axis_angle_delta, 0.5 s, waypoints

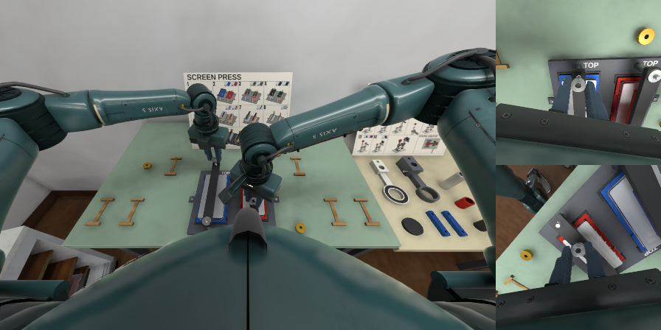R 326 -16 110, 1 1 -100, 49 87 1, 22. L 489 115 106, 0 0 -100, -26 -97 0, 23. Base. Head 0 50. Camera 106 0 523, 64 0 -77, 0 -100 0

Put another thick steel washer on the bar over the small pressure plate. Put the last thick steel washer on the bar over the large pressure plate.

right position: -4.6 -0.2 -1.2; rotation: -0.03 0.93 -0.37 0.7; gripper: 1.7
left position: 0.0 -0.1 -0.7; rotation: -0.72 0.01 -0.70 0.3; gripper: 1.7
base: 0.0 0.0 0.0
head: -0.1 -0.1
